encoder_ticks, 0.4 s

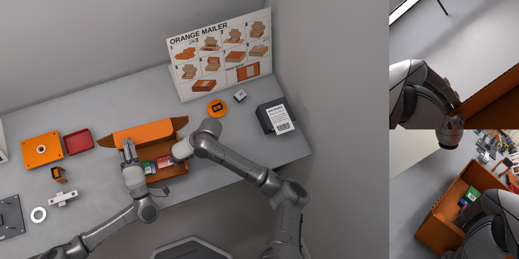R joints 25 37 -31 107 72 -79 -46, 539 -165 816, 1 -1 -100, -2 100 -1, 12, tips 16 35 134, 25 64 135, 6 63 134, -11 47 60. L joints 33 23 -73 93 -78 -81 105, 606 2 997, 97 1 -23, -23 -1 -97, 5, tips 18 -45 131, 25 -67 135, 8 -67 135, -11 -47 60. Torso joints 770. Base. Camera 237 -107 2099, 30 -10 -95, -33 -94 0
2329,2470,1693,3270,2866,1153,1519,12,16,35,134,25,64,135,6,63,134,-11,47,60,2428,2306,1213,3105,1161,1130,3243,5,18,-45,131,25,-67,135,8,-67,135,-11,-47,60,770,0,0,2048

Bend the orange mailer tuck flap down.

2329,2470,1693,3268,2867,1153,1518,23,15,30,134,25,70,135,6,70,135,-11,44,74,2428,2305,1214,3104,1163,1131,3243,21,16,-34,134,25,-71,135,7,-72,135,-11,-45,69,770,0,0,2048
